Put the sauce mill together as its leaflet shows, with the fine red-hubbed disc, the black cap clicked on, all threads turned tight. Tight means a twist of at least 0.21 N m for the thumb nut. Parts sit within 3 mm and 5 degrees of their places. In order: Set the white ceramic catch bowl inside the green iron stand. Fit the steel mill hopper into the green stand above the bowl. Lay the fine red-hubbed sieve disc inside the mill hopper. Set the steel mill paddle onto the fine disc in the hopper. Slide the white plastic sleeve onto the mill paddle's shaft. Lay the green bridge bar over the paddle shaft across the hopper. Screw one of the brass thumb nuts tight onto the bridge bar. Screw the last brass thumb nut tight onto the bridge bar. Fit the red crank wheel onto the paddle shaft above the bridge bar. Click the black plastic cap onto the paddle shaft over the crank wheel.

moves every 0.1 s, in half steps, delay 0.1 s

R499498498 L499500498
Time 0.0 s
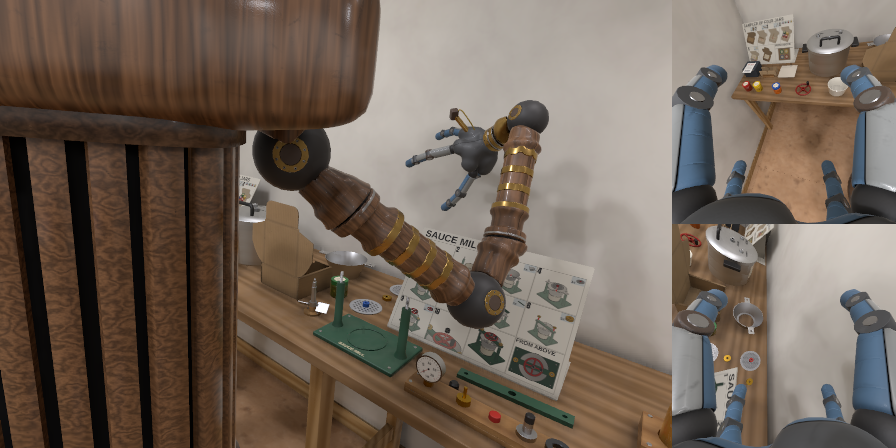C514 R579521519462550578592514535195t500390679i609500679m500609679r391500679e575573418 L311526486526551582590457498196t500610679i610500679m500390679r390500679e285588394

Re506494489
Re514486467
Re518480457 L498498496
Re519478454
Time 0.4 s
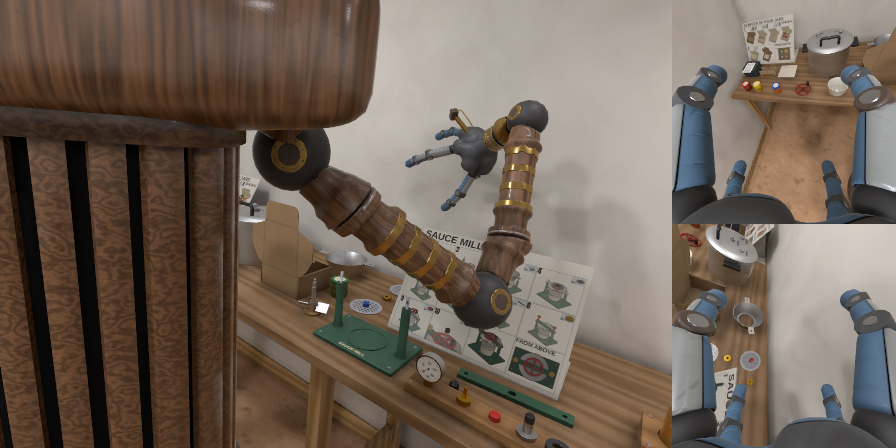C514 R579521519463551578592515535195t500390679i609500679m500609679r391500679e577572415 L311526486526551582590457498196t500610679i610500679m500390679r390500679e285588395

Re518476452
Re517474450
Re515472456
hold
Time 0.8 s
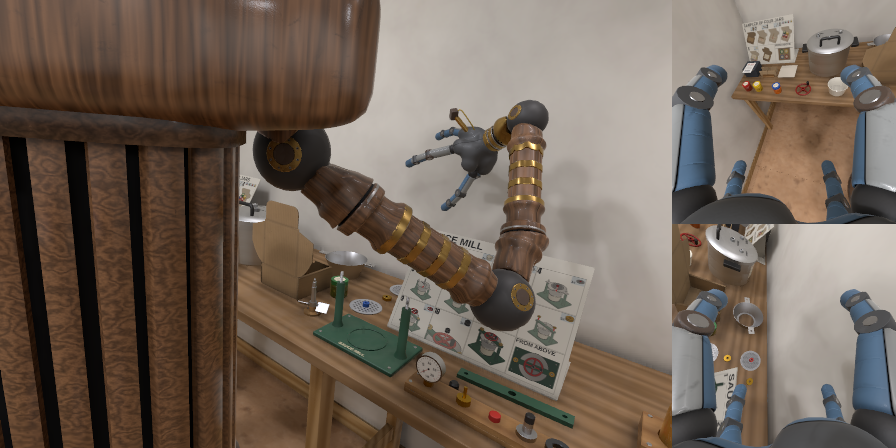C514 R579521519463551578593514535195t500390679i609500679m500609679r391500679e581566404 L311526486526551582590457498196t500610679i610500679m500390679r390500679e285588395

Re504494489
hold
hold
hold
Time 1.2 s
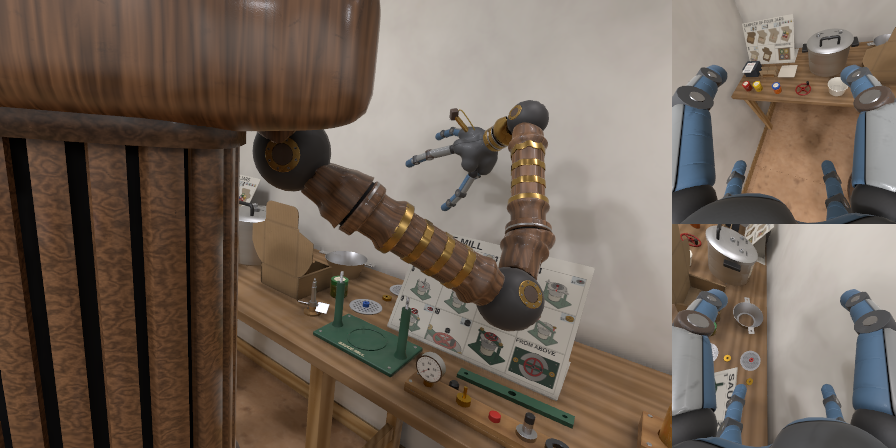C514 R579521519462550578592515535195t500390679i609500679m500609679r391500679e582564400 L311526486526551582590457498196t500610679i610500679m500390679r390500679e285588395

R498498496 L499488498t500494500i494500500m500506500r506500500
L502474499t500489500i489500500m500511500r511500500
L511458506500502504500t500489500i488500500m500512500r512500500
L525452515499504507500t500491500i489500500m500511500r511500500e439422510
L543468531495508513500t500494500i489500500m500511500r511500500e437416511
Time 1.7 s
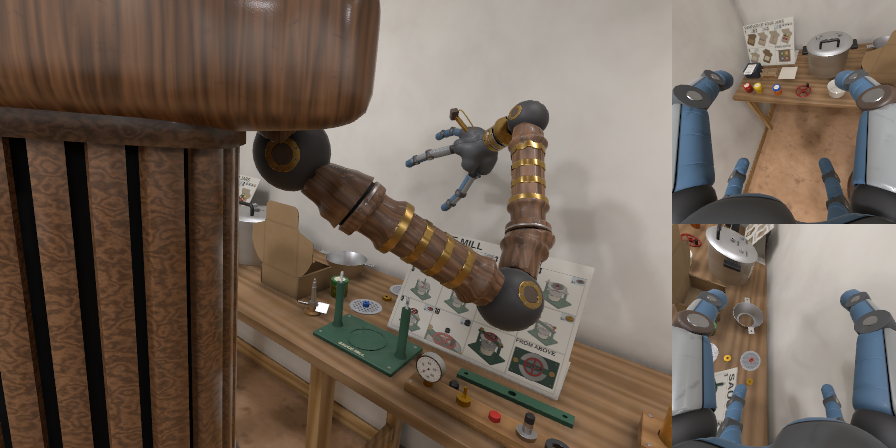C514 R579521519462550578592515535195t500390679i609500679m500609679r391500679e582564400 L313521487526552582591459498180t500600679i599500679m500400679r400500679e279582397

L559492543493512519500t500495500i489500500m500511500r511500500e453428537
L575518554490518526500t500495500i489500500m500511500r511500500e471440571
L583540561488524536500t500493500i489500500m500511500r511500500e476440583
L583552561487528539500t500492500i489500500m500512500r511500500e470426564
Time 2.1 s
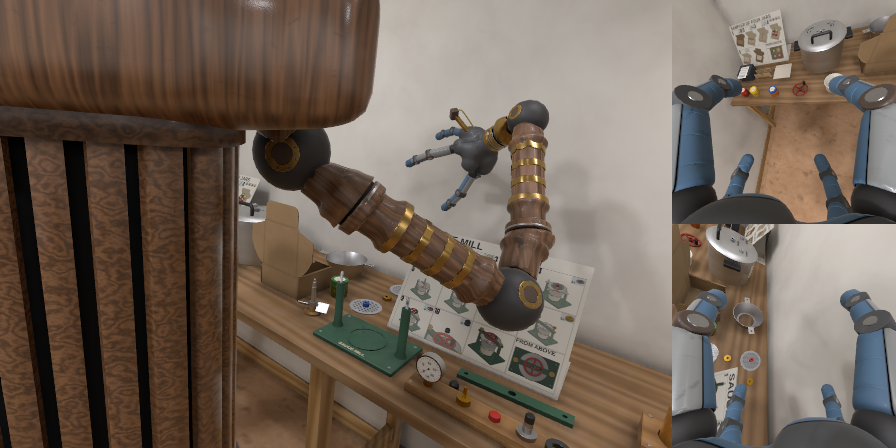C514 R579521519463550578593514535195t500390679i609500679m500609679r391500679e582564400 L325519496524561576596472491159t500592679i587500679m500413679r413500679e268565405

L578558555486528537500t500491500i488500500m500512500r512500500e480430566
L576564551485530535500t500491500i495500500m500505500r505500500e500448586
L578570555484532533500t500491500i495500500m500505500r505500500e514460599
L577574557482534532500t500491500i497500500m500503500r503500500e522462602
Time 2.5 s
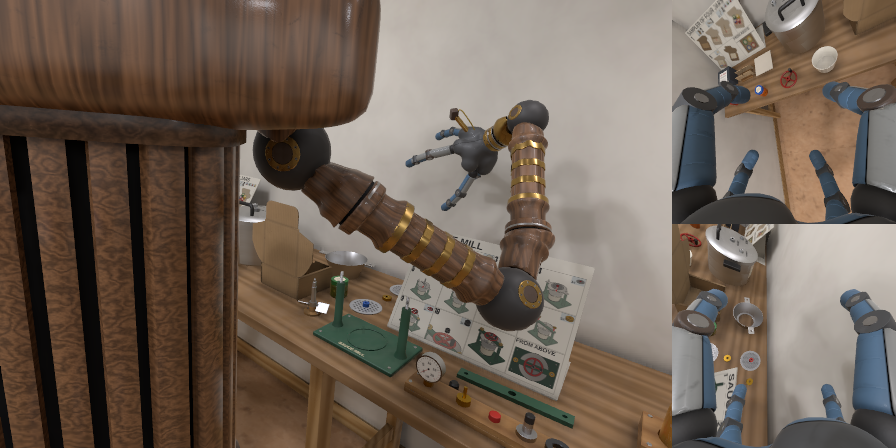C514 R579521519463550578593514535195t500390679i609500679m500609679r391500679e582564400 L343532509520575563596499472136t500582679i574500679m500426679r426500679e265550423

L576576555482538532500t500502500i498500500m500502500r502500500e531464602
L576576555483540530500t500493499i483500498m500517498r517500498e539470599
L575576554482538528500t500497500i499500500m500501500r501500500
L573578555479540527500
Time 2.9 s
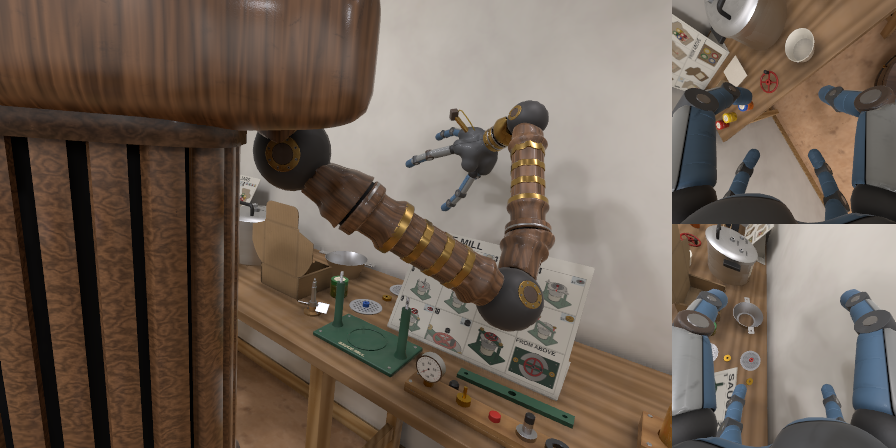C514 R579521519463551578593515535195t500390679i609500679m500609679r391500679e582564400 L361550521515587547582515445126t500576679i569500679m500431679r431500679e271541445

L574580556478542523500t500499500
L574580556479542521500t500499500e569484589
L573580555481542520500i501500500e577484586
L573580555479544516500e583490581
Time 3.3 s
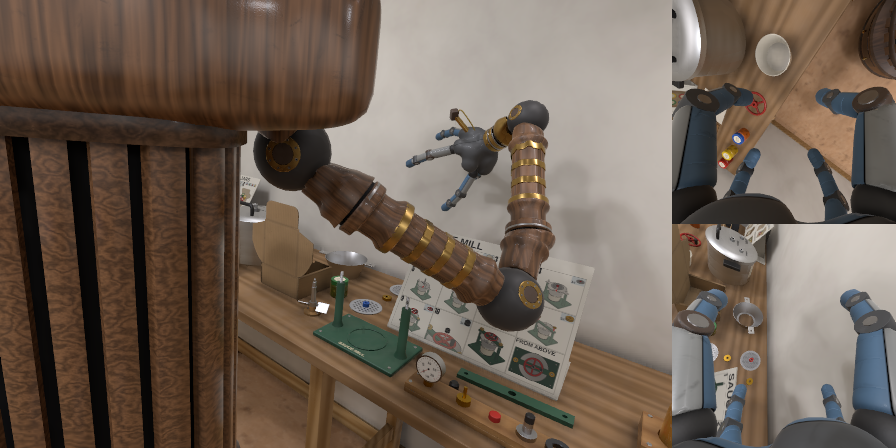C514 R579521519463551578593515535195t500390679i609500679m500609679r391500679e582564400 L378568534509596527557518420122t500571679i570500679m500430679r430500679e285536467

L573582555478544514500e592496577
L573584555479542512500e599500572
L572584551480538509500
L562576544486526504500
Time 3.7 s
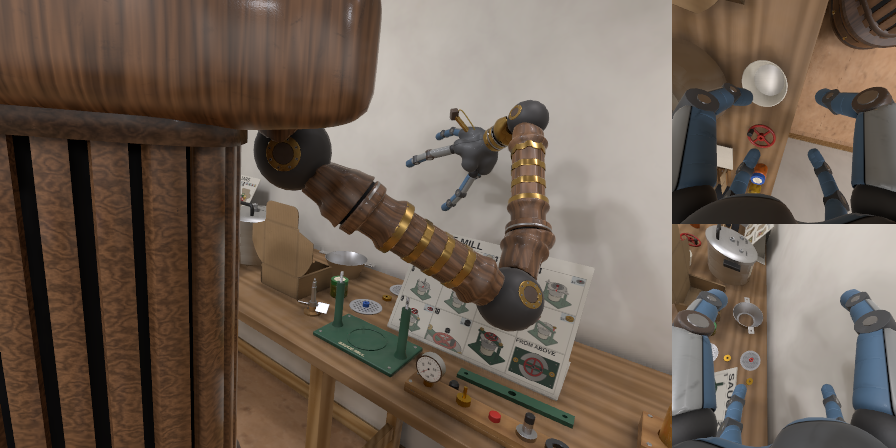C514 R579521519463551578593514535195t500390679i609500679m500609679r391500679e582564400 L394586545502600508526507404122t500571679i571500679m500430679r429500679e306534484

L549566535492516502500
L530548522498508501500
L516530510
L506516504
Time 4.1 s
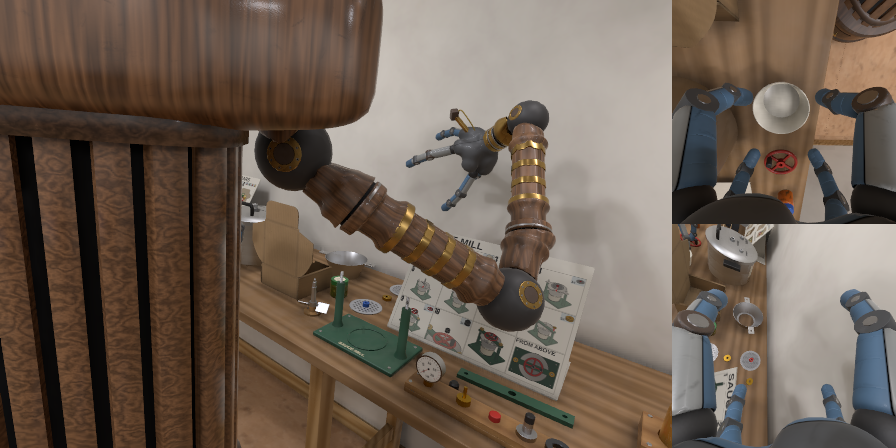C514 R579521519463551578592515535195t500390679i609500679m500609679r391500679e582564400 L405601553499600499512499401122t500571679i571500679m500430679r429500679e321537492

L503508501
hold
hold
hold
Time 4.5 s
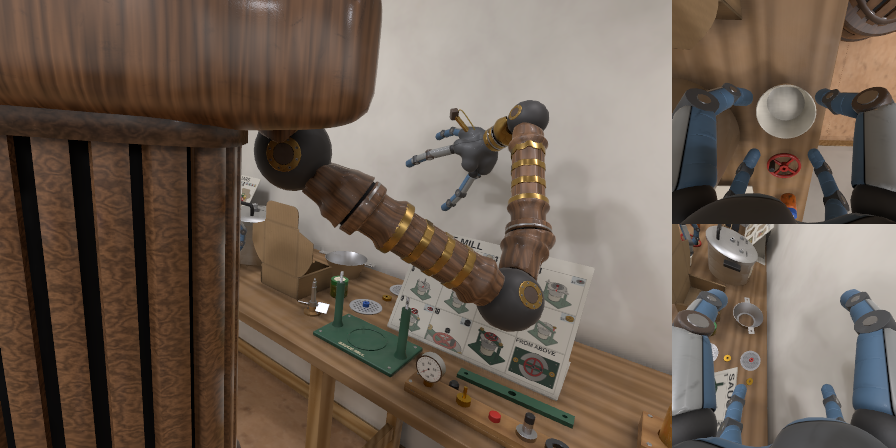C514 R579521519462550578592515535195t500390679i609500679m500609679r391500679e582564400 L406603554500600500512500401122t500571679i571500679m500430679r429500679e323539492

hold
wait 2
L496498495
hold
hold
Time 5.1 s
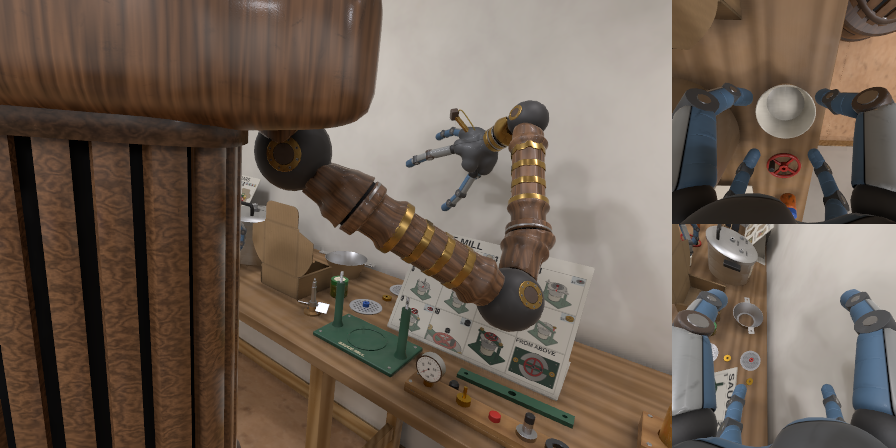C514 R579521519462550578592515535195t500390679i609500679m500609679r391500679e582564400 L406603554500600500512500401122t500571679i571500679m500430679r429500679e322539491

L499498498
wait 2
L500504496
L500512491e503500501
L500524491
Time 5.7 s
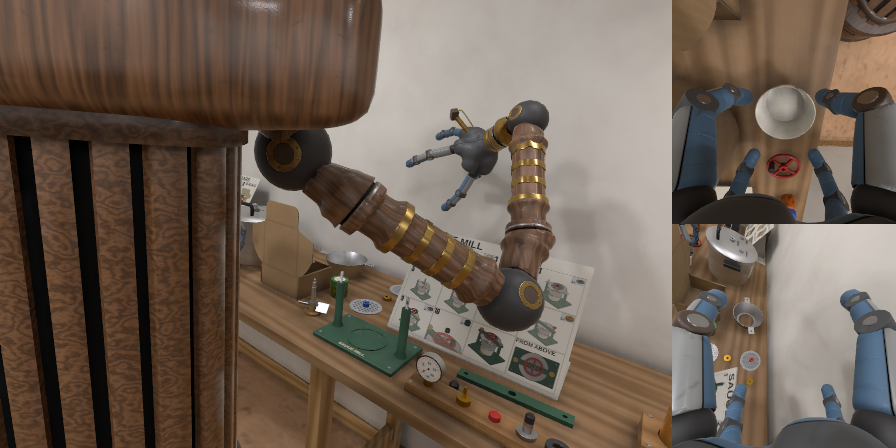C514 R579521519462550578592515535195t500390679i609500679m500609679r391500679e582564400 L406604554500600500512500401122t500571679i571500679m500430679r429500679e322539491

L499534494
L498540496
L499538498
L498534496
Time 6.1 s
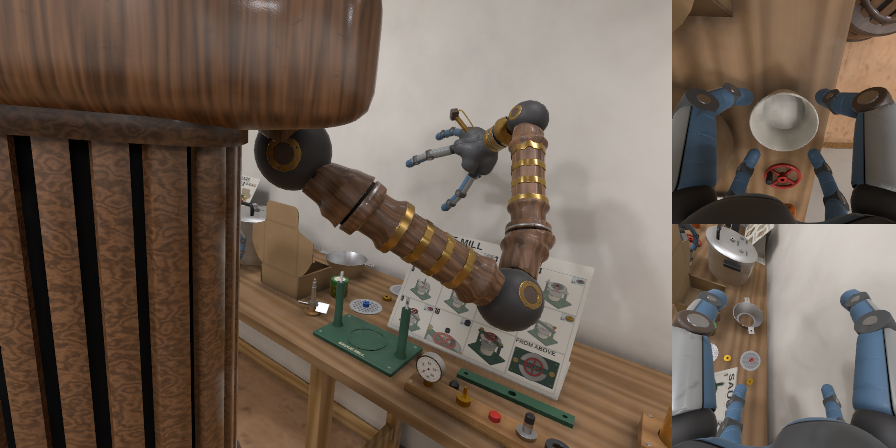C514 R579521519462550578592515535195t500390679i609500679m500609679r391500679e582564400 L406612553500600500512500401122t500571679i571500679m500430679r429500679e322542490

L498528496500502500500
L499518498
L499510498
L499504498
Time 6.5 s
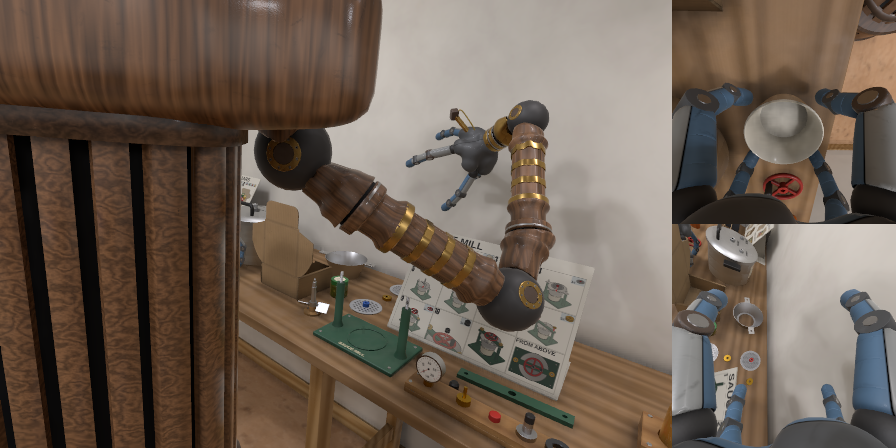C514 R579521519462550578592515535195t500390679i609500679m500609679r391500679e582564400 L407618553500600500511500401122t500571679i571500679m500430679r429500679e323546489

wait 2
Lt500498500i498500500m500502500r502500500
Lt500495500i495500500m500505500r505500500
hold
Lt500495500i495500500m500505500r505500500
Lt500495500i495500500m500505500r505500500
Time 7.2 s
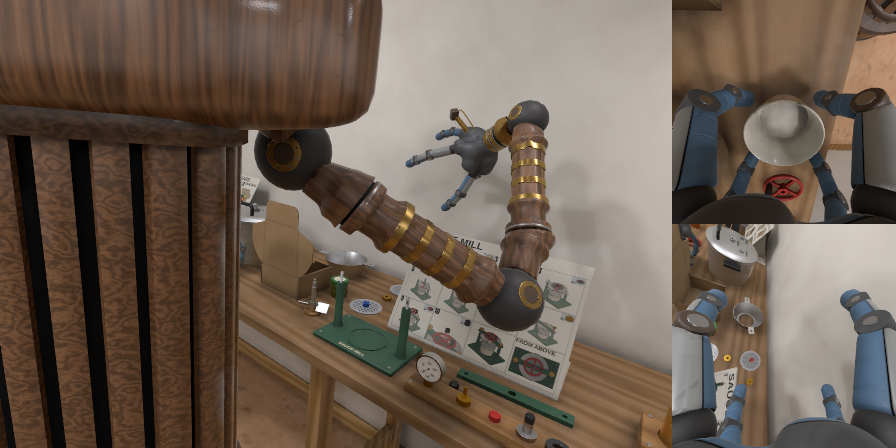C514 R579521519462550578592515535195t500390679i609500679m500609679r391500679e582564400 L407618553500600500511500401115t500567679i567500679m500433679r433500679e323546489

Lt500495500i495500500m500505500r505500500
Lt500495500i495500500m500505500r505500500
Lt500495500i495500500m500505500r505500500
Lt500495500i495500500m500505500r505500500
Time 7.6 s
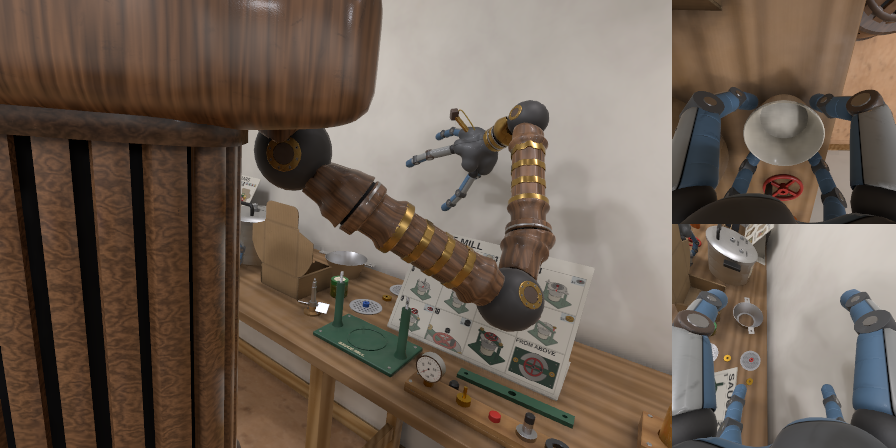C514 R579521519462550578592515535195t500390679i609500679m500609679r391500679e582564400 L407618553500600500511500401101t500560679i561500679m500440679r439500679e323546489

Lt500495500i495500500m500505500r505500500
Lt500500499i495500500m500501500r506500500
Lt500498499i497500499m500503499r503500499
Lt500493499i492500498m500510498r509500498
Lt500488498i486500497m500515497r514500497
Lt500488497i484500496m500517496r516500496
Lt500489497
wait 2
L497486497e501488506
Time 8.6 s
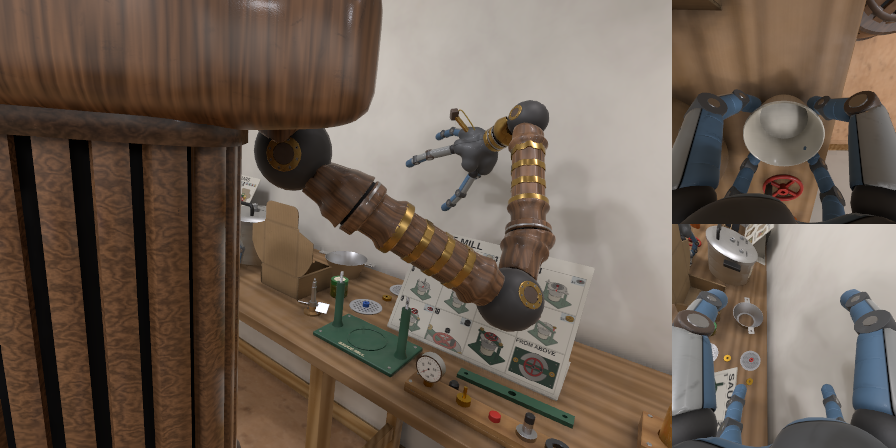C514 R579521519462550578592515535195t500390679i609500679m500609679r391500679e582564400 L407618553500600500511500401096t500557679i557500679m500442679r443500679e323546489

L497470497e499480507
L499444498e500472509
L501420497500502500500e501464513
L500400496500506500500e500454515
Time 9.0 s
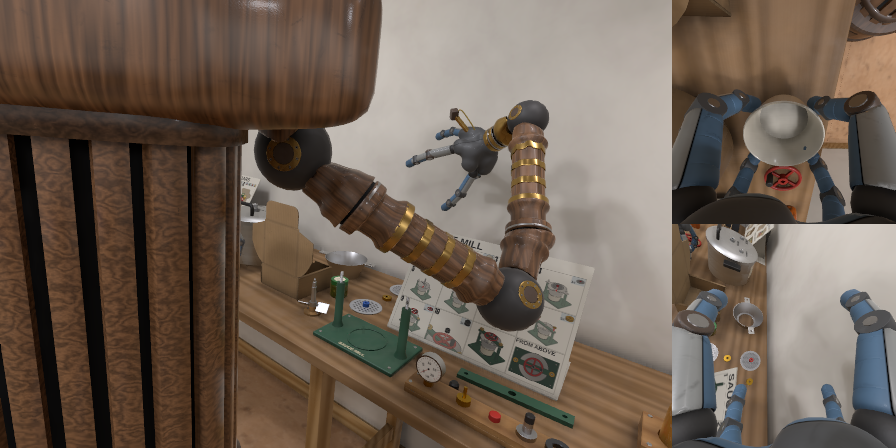C514 R579521519462550578592515535195t500390679i609500679m500609679r391500679e582564400 L407609553500600500511500401096t500557679i557500679m500442679r443500679e322542490

L502386495500510500500e501442517
L503378492500516500500e504434518
L505376491498518501500e507436516
L506378489497522499500e509434516
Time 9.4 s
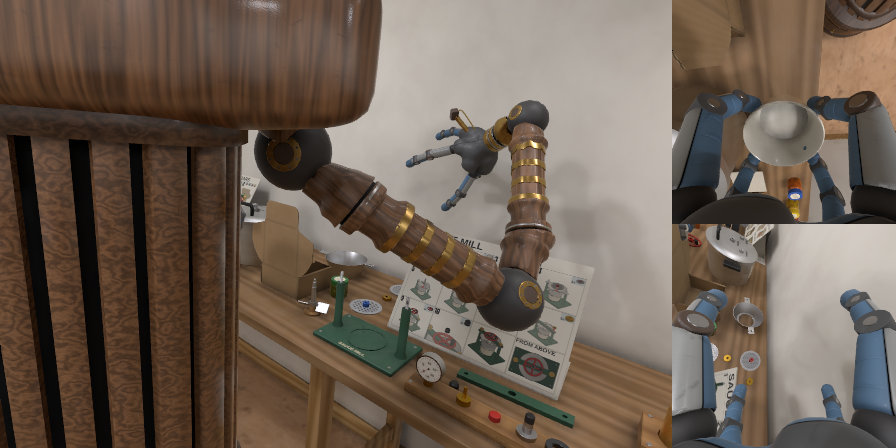C514 R579521519462550578592515535195t500390679i609500679m500609679r391500679e582564400 L407584552500600501501501400096t500557679i557500679m500442679r443500679e321530493

L509378485498524501500e510432513
L513378481500524500500e517432514
L520382476500526500500e518430511
L526396466500524500500e519406509
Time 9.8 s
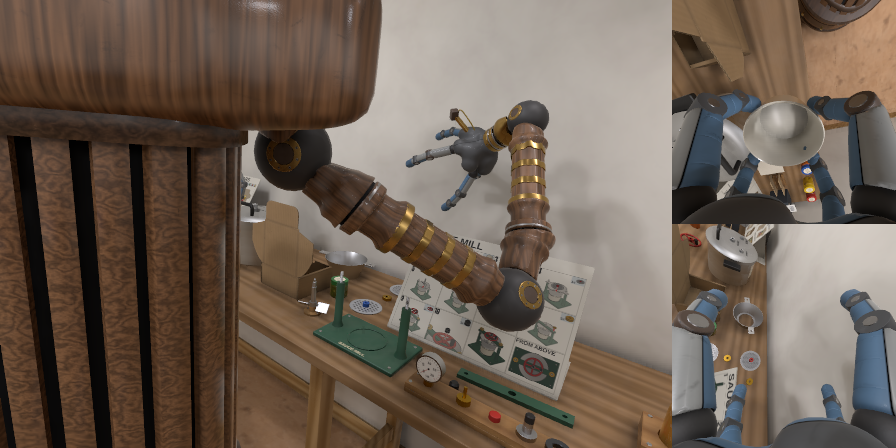C514 R579521519462550578592515535195t500390679i609500679m500609679r391500679e582564400 L410558549500600500483500401096t500557679i557500679m500442679r443500679e323515496

L537412455498522501500e516382501
L546444442498520501500e515392495
L557474432500520500500e522436499
L568500423499522498500e535484510
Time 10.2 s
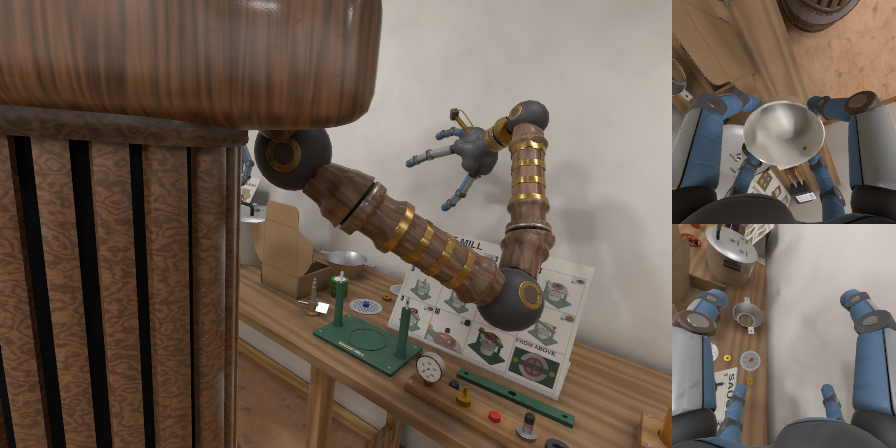C514 R579521519462550578592515535195t500390679i609500679m500609679r391500679e582564400 L419542538499600500466500406096t500557679i557500679m500442679r443500679e325493496

L577510414497524499500e545506517
L581516412499526498500e555510519
L586514414499526498500i485499496r515502496e568506519
L588512418500524500500e575504519
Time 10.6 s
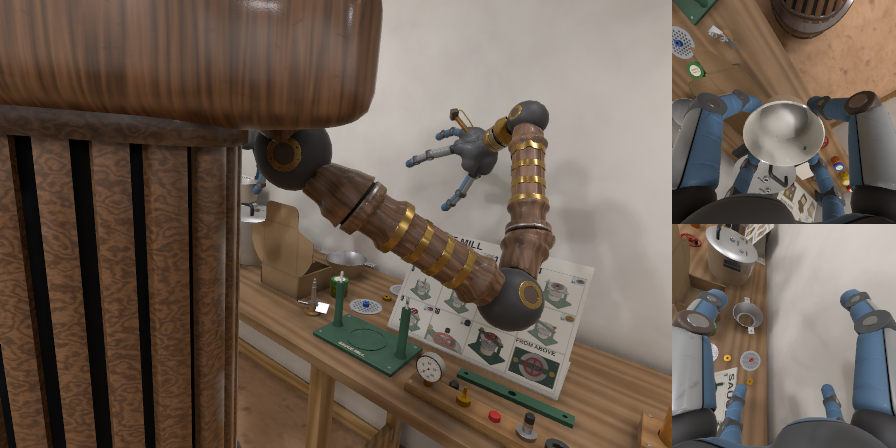C514 R579521519462550578592515535195t500390679i609500679m500609679r391500679e582564400 L437544520500600500449500414096t500557679i557500679m500442679r443500679e334491499

L589512420500524500500e583504517
L591514421499526498500e586512516
L593514425499526498500e594510512
L595514428499524498500e598510508
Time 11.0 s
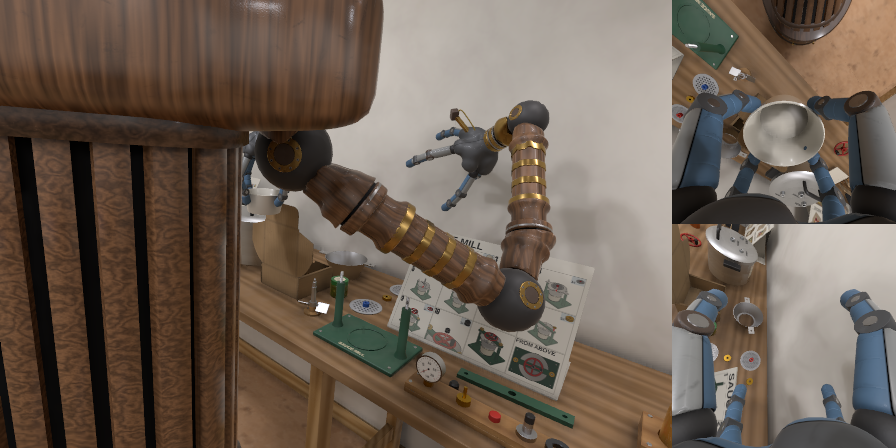C514 R579521519462550578592515535195t500390679i609500679m500609679r391500679e582564400 L458548502500600500433500425096t500557679i556500679m500442679r443500679e352491502

L597512429499524498500e606506502
L598512431499526498500e608508497
L600512435499526498500e612510491
L602514438499526498500e612508484
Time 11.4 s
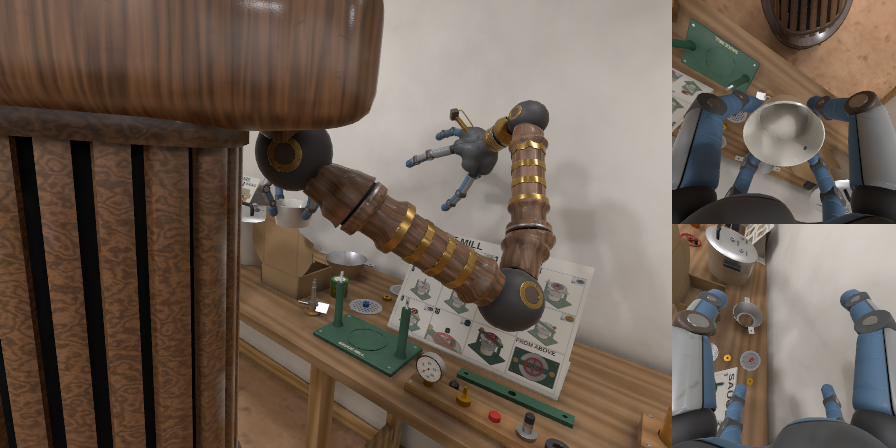C514 R579521519463551578592515535195t500390679i609500679m500609679r391500679e582564400 L480551487500600500420500440096t500557679i556500679m500442679r443500679e375492503

L602512440501524497500
L604512444501524497500
L606514447501526497500
L599520452501524497500e605512461
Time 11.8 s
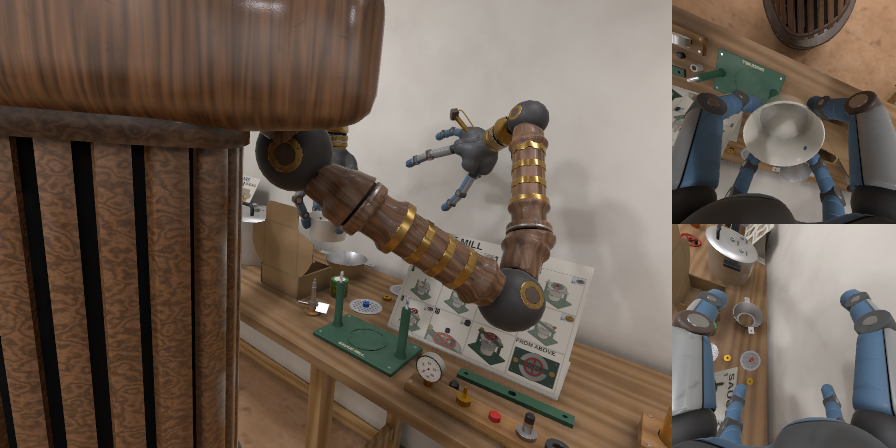C514 R579521519463551578592515535195t500390679i609500679m500609679r391500679e582564400 L504555474499600500410499456096t500557679i556500679m500442679r443500679e399494498

L590530457501522497500e594514459
L576556465501522497500e580534463
L560584473501524497500e561546470
L542604481501522497500e545558477
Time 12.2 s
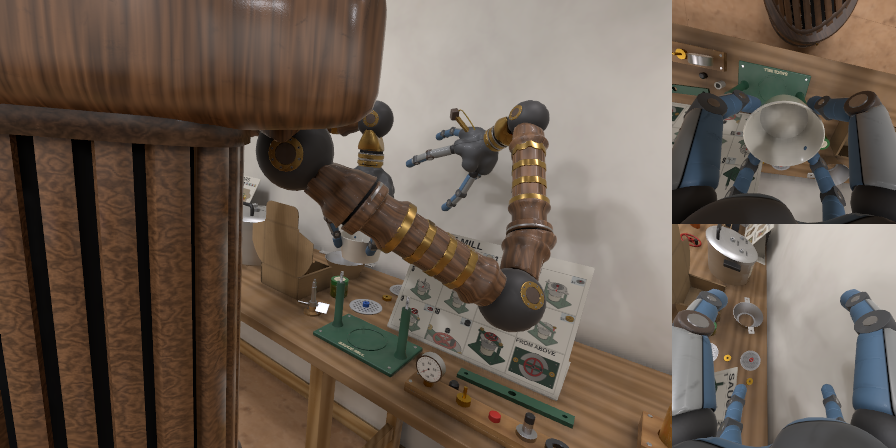C514 R579521519462550578592515535195t500390679i609500679m500609679r391500679e582563400 L523565465499600500404499473096t500557679i556500679m500442679r443500679e420499489

L529612487501520497500e532566483
L518616492501518497500e519564485
L509616496501514497500
L504596498501508497500
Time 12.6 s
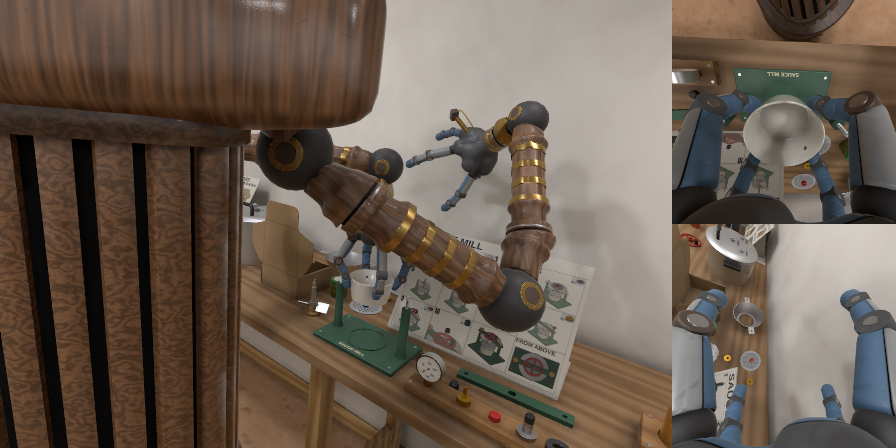C514 R579521519462550578592515535195t500390679i609500679m500609679r391500679e582564400 L530590463499600500401499488096t500557679i556500679m500442679r443500679e428512485

L499584498
L500556500501500497500
L497536499r516500497
L496516500
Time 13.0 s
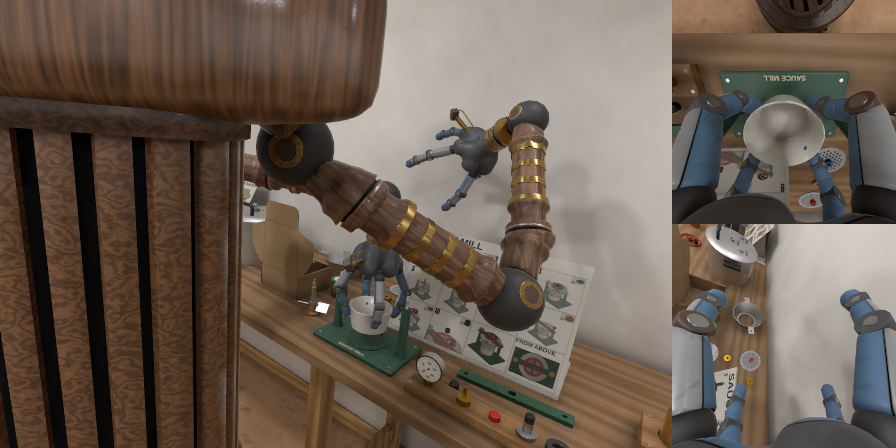C514 R579521519462550578592515535195t500390679i609500679m500609679r391500679e581563400 L531607462500600500400500491096t500557679i556500679m500442679r443500679e429523483

hold
hold
hold
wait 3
L499506498
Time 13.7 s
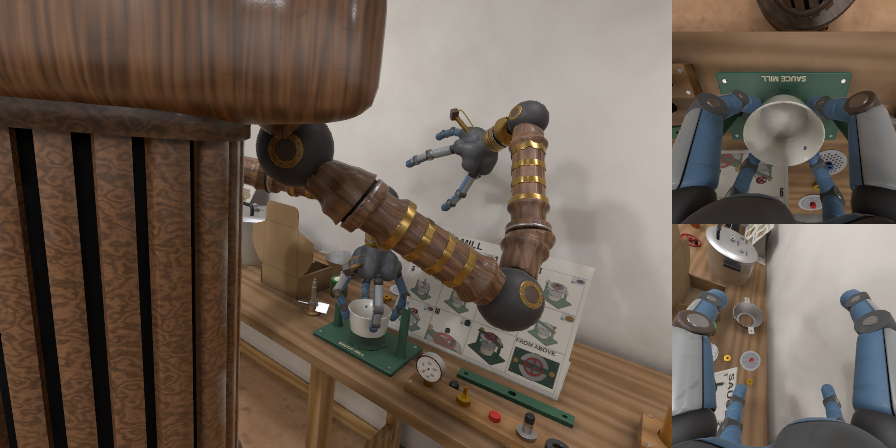C514 R579521519462550578592515535195t500390679i609500679m500609679r391500679e581563400 L530608463500600500400500491096t500557679i556500678m500442679r443500679e428525483

L499516498
L499524498
L499524498
L498520496
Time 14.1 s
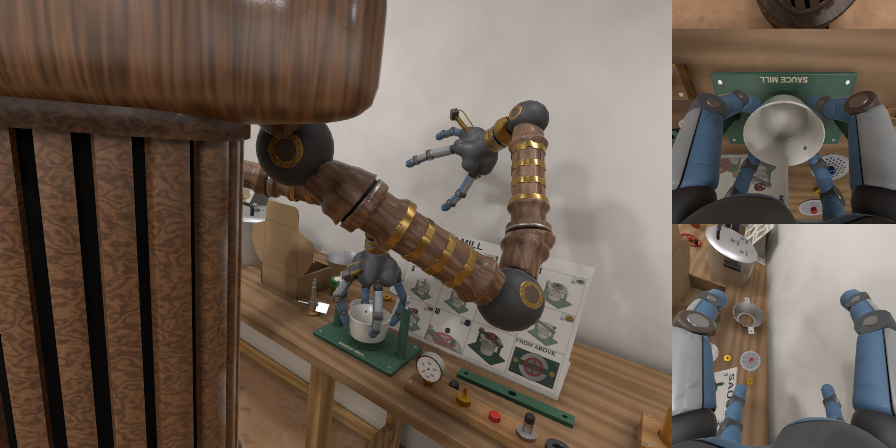C514 R579521519462550578592515535195t500390679i609500679m500609679r391500679e581563400 L531613463500600500400500491096t500557679i556500678m500442679r443500679e429527482

L498512496
hold
L497500499
hold
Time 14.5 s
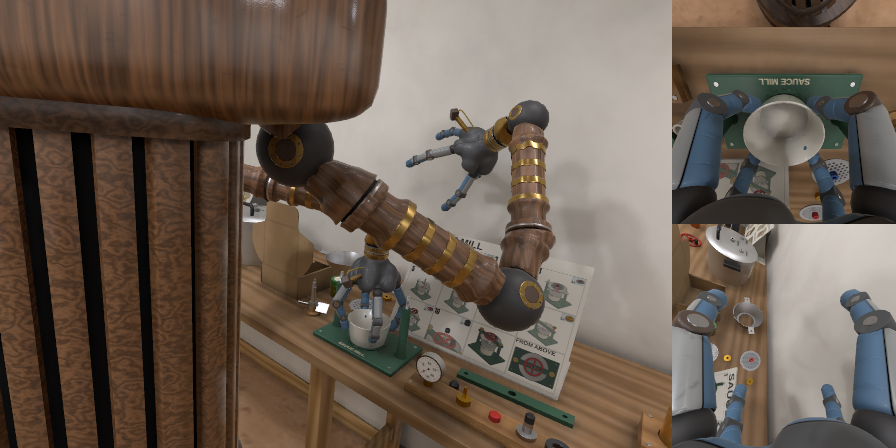C514 R579521519462550578592515535195t500390679i609500679m500609679r391500679e581563400 L531615463500600500400500491096t500557679i556500678m500442679r443500679e429529481

hold
Lt500492498i489500498m501512497r512500497
Lt500497499i496500499m500504499r504500499
Lt500501500i501500500m500499500r499500500
Lt500501500i501500500m500499500r499500500
Lt500502500i502500500m500498500r498500500
Lt500502500i502500500m500498500r498500500
Lt500506500i506500500m500495500r493500500
Lt500509500i509500500m500492500r490500500
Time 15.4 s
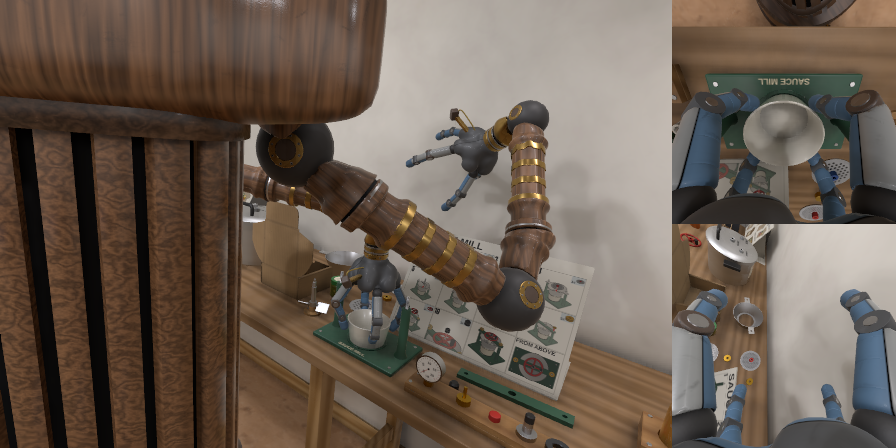C514 R579521519462550578592515535195t500390679i609500679m500609679r391500679e581563400 L531615463500600500400500491102t500560679i560500679m500439679r440500679e429529481

Lr492500500
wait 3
Li501500500
hold
hold
L499486498
